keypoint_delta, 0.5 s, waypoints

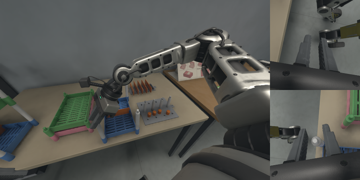R -156 295 195, -56 77 -32, -50 0 87, 28. L -294 314 40, 55 82 15, 26 0 -97, 16. Base. Head -30 37. Camera 469, 0 61 80, 100 0 0

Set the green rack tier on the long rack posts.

R404498506518526533532526530 L500500500 B500500500
